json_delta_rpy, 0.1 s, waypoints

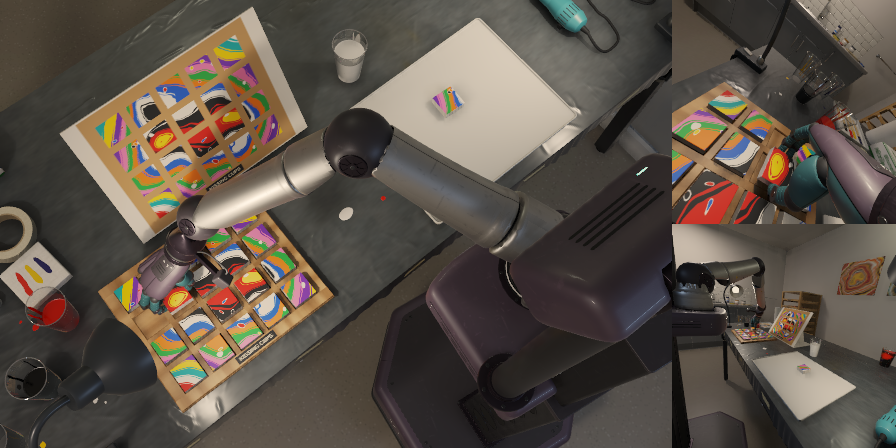R 397 554 55, -1 0 -100, -12 99 0, 45, tips 15 17 124, 24 77 125, 6 77 125, -10 43 56, -22 42 51. Base. Camera -64 463 1448, 29 -17 -94, -51 -86 0

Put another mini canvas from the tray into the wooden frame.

{"arm": {"position": {"x": -0.7, "y": 1.3, "z": -5.9}, "rotation": {"roll": 0.2, "pitch": 0.2, "yaw": 0.2}, "grip": 0.32, "thumb": {"thumb_x": 1.0, "thumb_y": 14.8, "thumb_z": -2.2}, "index": {"index_x": -0.3, "index_y": -7.3, "index_z": -0.8}, "middle": {"middle_x": -0.2, "middle_y": -7.5, "middle_z": -1.8}, "ring": {"ring_x": -0.1, "ring_y": 0.3, "ring_z": -0.3}, "little": {"little_x": 0.8, "little_y": -0.9, "little_z": 1.0}}, "base": {"forward": -0.3, "left": -0.2, "turn_left": 0.0}}
